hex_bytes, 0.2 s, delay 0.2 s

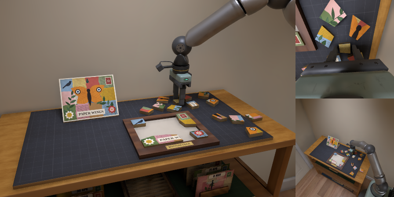R 134 416 955, 1 100 0, -30 0 95, 48. Base. Camera 449, 1 40 92, 100 -1 0

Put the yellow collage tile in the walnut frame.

800800800800800800B68800800800
